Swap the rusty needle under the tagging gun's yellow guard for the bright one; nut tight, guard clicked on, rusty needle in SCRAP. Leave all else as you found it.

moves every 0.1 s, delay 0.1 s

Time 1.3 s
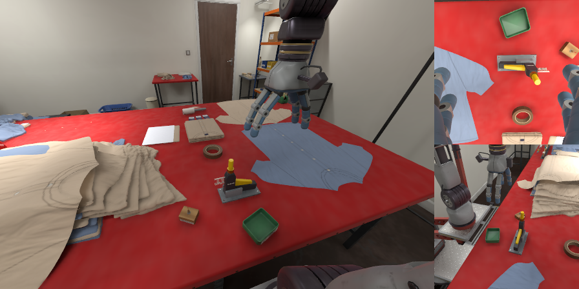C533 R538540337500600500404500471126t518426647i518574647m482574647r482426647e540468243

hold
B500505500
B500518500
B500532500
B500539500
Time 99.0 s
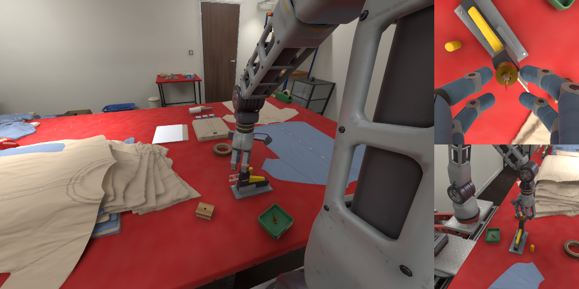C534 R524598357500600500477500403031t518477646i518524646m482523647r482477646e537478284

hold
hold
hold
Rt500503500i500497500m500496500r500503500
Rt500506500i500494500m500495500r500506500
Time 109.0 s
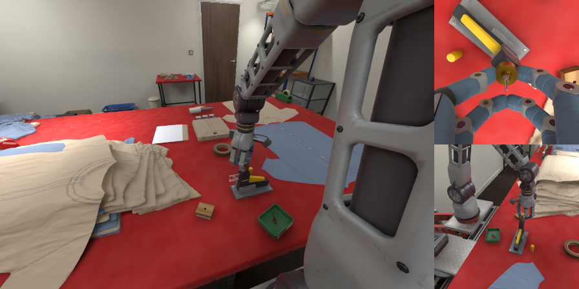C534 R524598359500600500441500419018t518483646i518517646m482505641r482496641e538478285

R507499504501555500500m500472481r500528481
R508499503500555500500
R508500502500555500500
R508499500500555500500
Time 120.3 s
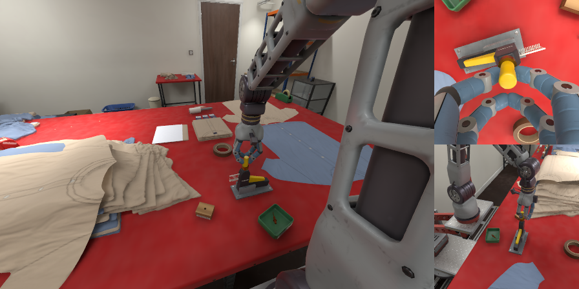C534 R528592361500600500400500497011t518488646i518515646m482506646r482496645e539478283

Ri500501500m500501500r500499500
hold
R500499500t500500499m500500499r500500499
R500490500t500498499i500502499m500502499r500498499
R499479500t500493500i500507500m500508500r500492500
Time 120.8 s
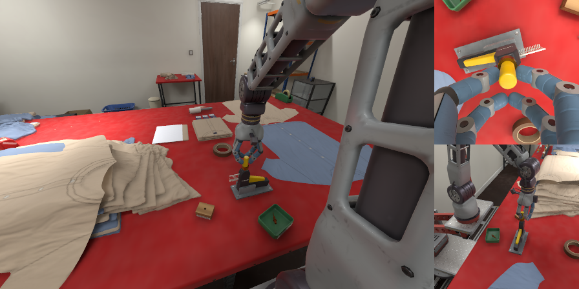C534 R528591361500600500400500497017t518485645i518518646m482509646r482494646e539478283

R499470498t500489501i500511501m500514501r500485501
R500466496t500488501i500512501m500516501r500482501
R502464491500501500500t500488501i500512501m500515501r500483501
R504464488t500489500i500512500m500513500r500485500
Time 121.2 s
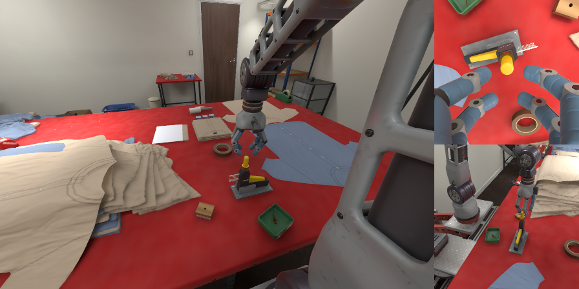C534 R528578359500600500400500497043t518472646i518531647m482525647r482476647e540476274

R504469487t500489500i500512500m500512500r500487500
R503476490i500508500m500509500r500491500
R502487494t501497500i500503500
Rr500497500
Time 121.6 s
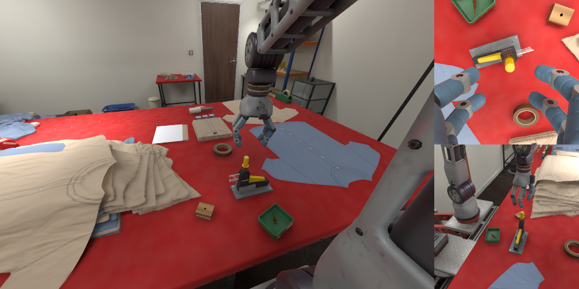C534 R529568355500600500400500498064t518461646i518541647m482537647r482463647e541475267

Rt500501500i500498500
Ri500497500
hold
hold
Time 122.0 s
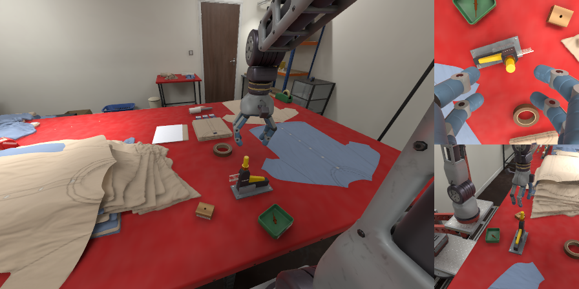C534 R529568354500600500400500498061t518462646i518539647m482538647r482462647e541475267

hold
hold
hold
hold
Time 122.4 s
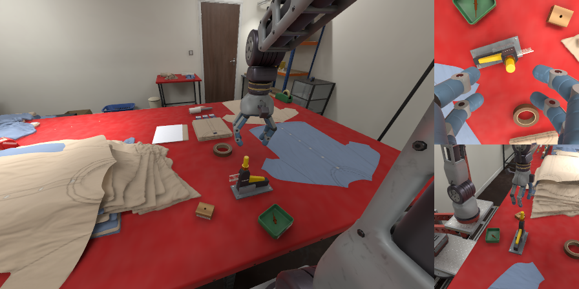C534 R529568355500600500400500498061t518462646i518538647m482538647r482462647e541475267

done
